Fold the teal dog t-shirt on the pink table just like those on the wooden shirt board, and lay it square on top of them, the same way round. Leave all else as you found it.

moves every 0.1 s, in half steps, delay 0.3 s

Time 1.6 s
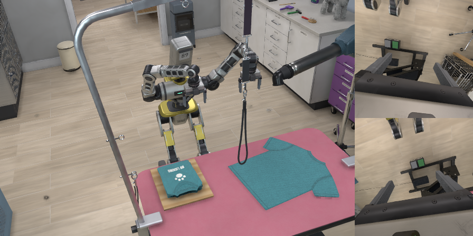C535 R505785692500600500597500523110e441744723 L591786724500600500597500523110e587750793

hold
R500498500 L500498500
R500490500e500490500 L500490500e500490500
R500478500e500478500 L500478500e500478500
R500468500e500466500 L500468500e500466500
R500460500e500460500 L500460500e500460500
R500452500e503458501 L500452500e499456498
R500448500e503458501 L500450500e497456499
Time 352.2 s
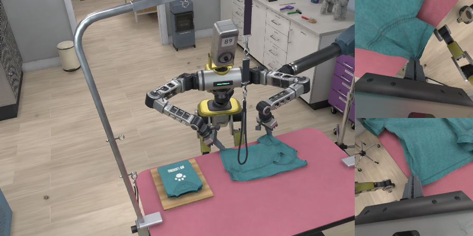C535 R540820627562578489484499401002e447758671 L609818653525595519441500580002e655757681

L502502510501502497500
hold
R500500500501500502500
R500500500e505494498
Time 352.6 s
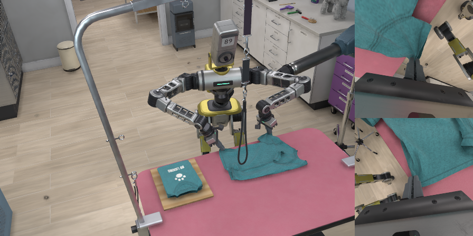C535 R540821628553584495490500400002e451755668 L610818656526595519443500582002e657758682

Re504494498
hold
hold
R501492493500502500500 L503482488496508502500
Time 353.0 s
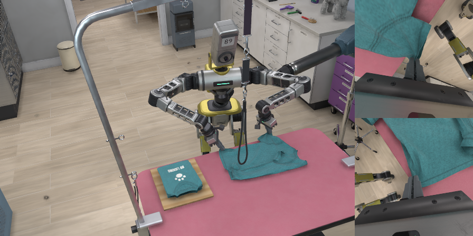C535 R540821628552585495490500400002e452755667 L610818656527594519443500582002e656758682

R504482485 L506462475495514502500
R506476480500504500500 L509454467493516503500
R505478478500504500500 L509460463493516503500
R506480475500504500500 L510464458493516503500
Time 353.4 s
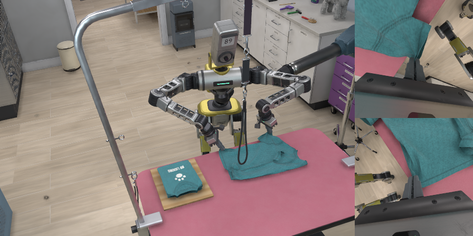C535 R540820627552585494489500401002e452754667 L610816654527595516446501584002e656757682

R505484473498504501500 L509468456492514502500
R506486471498504501500 L511470451492514502500
R507486466501504502500 L512472449492516502500
R508488464501504502500 L513476441493516503500e491488495
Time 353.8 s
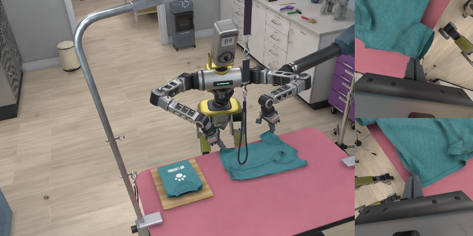C535 R541815622552585493487500401002e454753666 L612807646526596508456504590002e657754683

R509488463500504500500 L513478437493516503500e489484494
R509490463500504500500 L512482435492516502500e487492491
R509494461500504500500 L513490437492516502500e489500490
R509500461500504500500 L514500434490516502500
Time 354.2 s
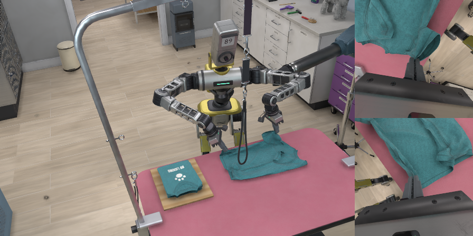C535 R543813615551586492484500401002e459752664 L614802634525597500466508594002e655751682

R508504464500506500500 L514508434490518502500
R508508464499506503500 L512516435491520504500
R508508464499504503500 L513520437491520504500
R507510468500504500500 L515524441490518502500
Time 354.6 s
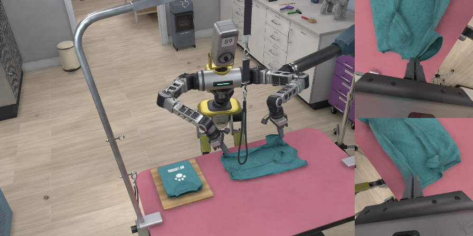C535 R544812606551586491481500402002e464754661 L617800621523597491477514596002e652751680

R506512471500506500500 L513526446490518502500
R504512476 L510526454490516502500
R506512480498504501500 L508524459492514502500
R503514483500504500500 L508526464492512502500
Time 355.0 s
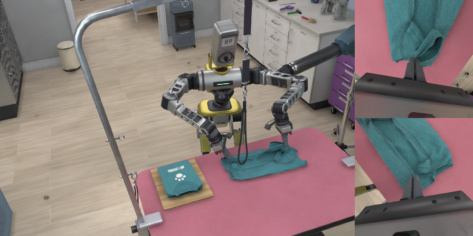C535 R546814599550586489478500403002e470756659 L620805608519597483490519598002e650754677

R503514483501504502500 L507530468495512502500
R502514486501504502500 L507532473495512502500
R501516488 L505530478495512502500
L503518488
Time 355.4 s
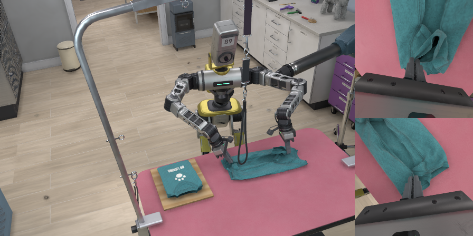C535 R547817595549586488475500403002e474758657 L622810599515596475500525597002e649757675

R501502497 L501506497498502501500
hold
hold
R500500500
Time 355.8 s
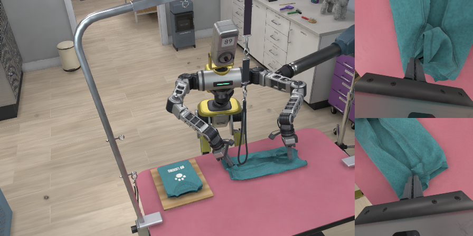C535 R547819593548587487474500404002e476760656 L623816595512595472506527596002e649761675

hold
R500502500 L501502497
R499506498e503494501 L501508493
R498508496e503496501 L500512491
R498506496 L502512490
R501506497500502500510 L503506492500500500508
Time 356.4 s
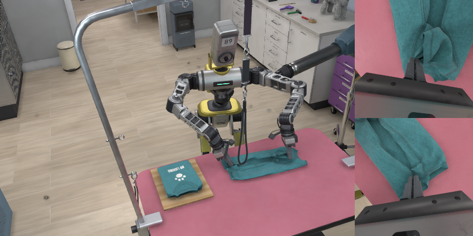C535 R547819593548587487474500404002e477760656 L623816595512595472506528596002e649761675

R501504497500502500508 L501504493
R501500497500500500515 L500500496498500501510
L500500496
R501492502500500500505 L503498497499494503500
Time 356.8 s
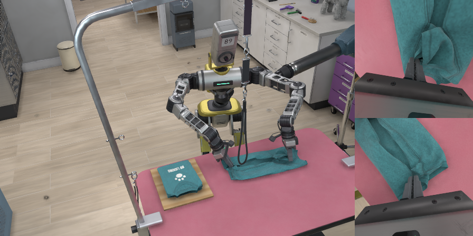C535 R547820592548587487473500404005e477760656 L623818593512595472506527596010e647762674

R502478504 L503496497498480505500
R501462506500500500503 L503494497498468510504
R501452511 L503488497497466512500
R505454515499500498500 L505484498497466512500
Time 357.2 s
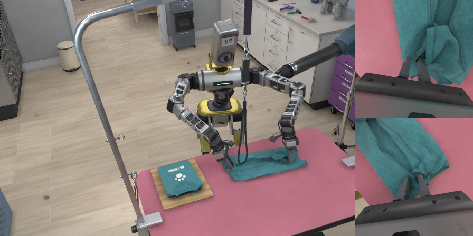C535 R547820592548587487473500404023e477760656 L623818592511595472504528596020e647762673

R510462517497502493500 L508480498496466511500
R517470523494504492500 L511478499496466511503
R524474529495504489500 L511474499497466512500
R534476537495504489503 L513470499497466512500
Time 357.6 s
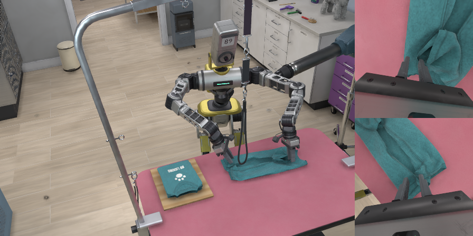C535 R548811594549586486473500404026e475755657 L624816592510596472479529593024e647761673

R542480540496504491500 L513468500497466512500
R549484546496504491500 L513464500496466511504
R556488549495502489500 L516462501496466511500
R545492541496502491500 L513470500498474510500
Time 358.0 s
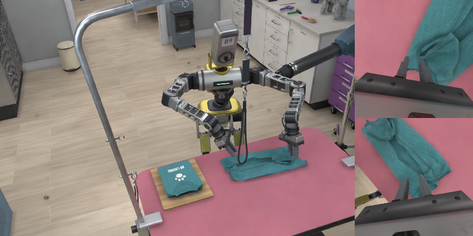C535 R553805600554582481470498405029e471751659 L626810591509596472454529584027e647760674

R523496520 L506484499500486504500
L500496500
hold
R500500500
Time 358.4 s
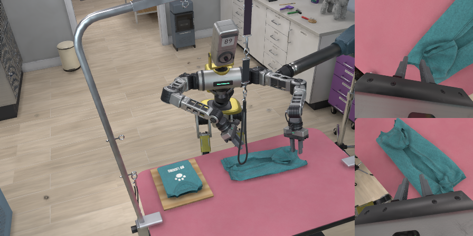C535 R563802610559577477468497405029e471746660 L629803592508596472433526570031e648757675

hold
hold
L500502500
hold
hold
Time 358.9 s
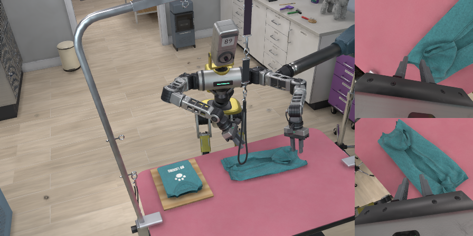C535 R564802610559577477468497405029e471746660 L629802592508596473432526569031e648757675

hold
R536500512498500496500 L506504499498488505500
R572500522498502495503e552478494 L511506499498474510500
R588500528496502495500e566474494 L513508499496468511500
R584498525495502494500e565478497 L513508499496468511500
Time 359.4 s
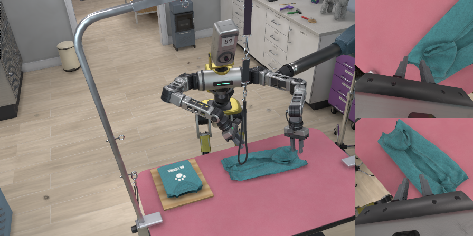C535 R564802610560577477467497406029e471746660 L630802592508596473432525568031e648757675

R579500523497502493500 L510508498496468511500e503496503
R576500522497502493500 L512508497498468510503e502494504
R574500521497502493500 L514506498498470510500e503502503
R573498520497502493500 L513508499497470512500
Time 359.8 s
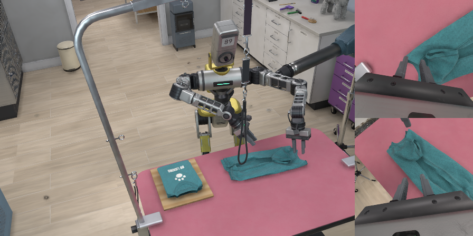C535 R583802616563573474466496406032e483742659 L632804591507596472416521550031e649758675

R569500517497502493500 L513508499497468512500
R567500516497502493500 L510506498496468511500
R562502516498502495500 L510508498498470510500
R560504512498502495500 L511508499498470510500
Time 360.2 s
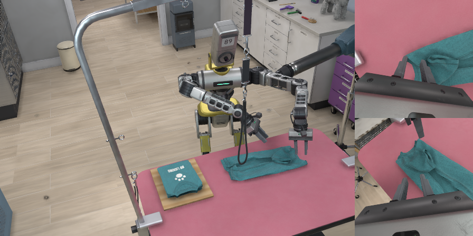C535 R598802620566570472464496407032e497739660 L635806591505596471405514529034e650758676

R558510511 L513508499498468510500
R555514510497502497500 L512508497496468511500
R554518508497502497500e550522508 L512508497496468511500
R553520506498500495500e542538501 L513508499496470511500
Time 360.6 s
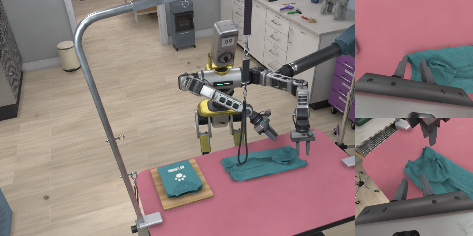C535 R612803623568566469463495407032e510739662 L637807591505596471400507506034e651759677

R548524504e537546499 L513508499498470510500
R543524502498502496500e531544501 L510508498498470510500
R528514503 L505504498499482507500
L502502499499494503500
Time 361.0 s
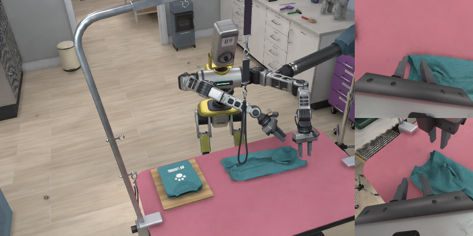C535 R623807625570564468462495407032e520744663 L640809590504595469402499483034e652760677

hold
hold
hold
hold
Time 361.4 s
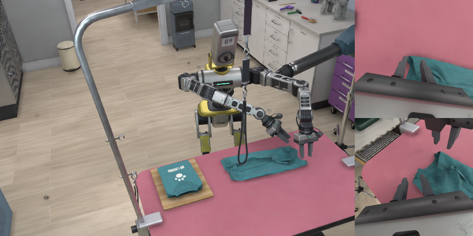C535 R628810625570563467461495408032e525750663 L641810590504595469404495472034e652761678

R507512497e503522497 L502518508
R514522496e506540495 L502538514
R516526497e512542497 L506546513
R514522498e509534500 L504538509500500500497
R513520499e510528502 L502528505
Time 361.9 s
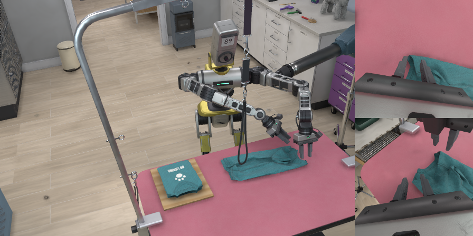C535 R629811625570563467461495408032e525751663 L641812591504595469404495472034e653762678

R508522498e507526501 L503522501
R505520498e502528499 L504516494
R504520498e500524500 L501510488
R501518497e500520500 L501504484
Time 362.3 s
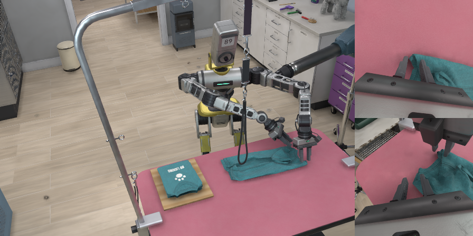C535 R632816624570563467461495408032e527759663 L642820592504595469404495472031e655765680

R502516499e501512502 L504504485
R500512500 L503506488
R500508500 L503506492
hold
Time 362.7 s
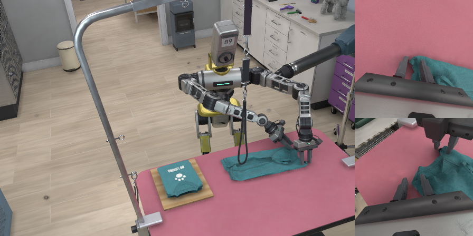C535 R632820624570563467461495408032e527764663 L642822590504595469404495472031e653766678

hold
R500504500500500500493 L500506500500500500495
L499506498
hold
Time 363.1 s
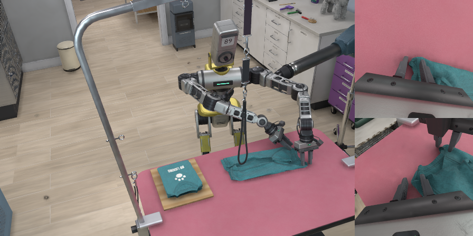C535 R632821624570563467461495408032e528765663 L643822589504595469404495472031e652767677

hold
R500504500501500502493 L502504499502500499493
R499504498 L499506498
R501504497502500499495 L499506498499498498495
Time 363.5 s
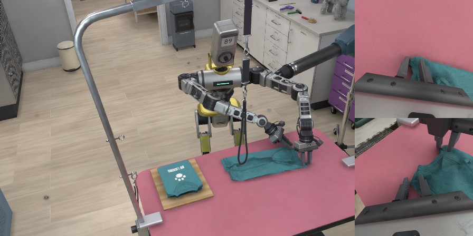C535 R632821624571562466461494408026e528765663 L642822589504595469404494472026e652767677

R498504495 L497506499
R498504495503500501495 L497506499500500500495
R497504493501500502500 L495506498
R499504494500500500497 L493506499502500499497
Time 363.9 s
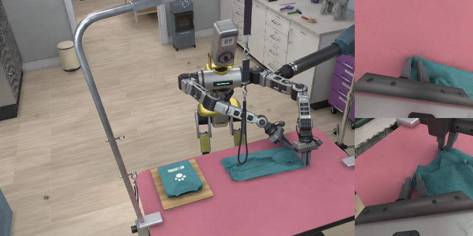C535 R632821623571562466461494408014e528765663 L642822588504595469404495471014e651767676

R497504493 L492506497
R497506493501500502504 L493508499502500499505
R498506495501500502500
hold
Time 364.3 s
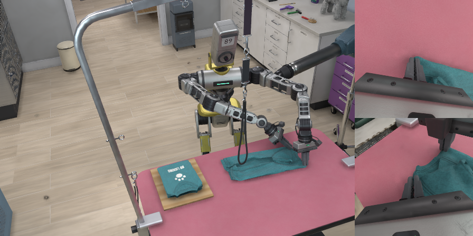C535 R632821622571562467461494408004e527766663 L641822588504595469404495472003e651767676

hold
R498504495501500502495 L497506499501500502495
hold
L496506500
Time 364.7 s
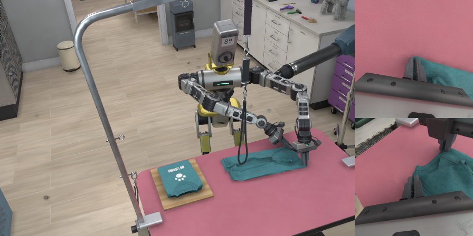C535 R631821622571562467462495408004e527766662 L640822588505595469404495471005e650767676

hold
hold
hold
hold
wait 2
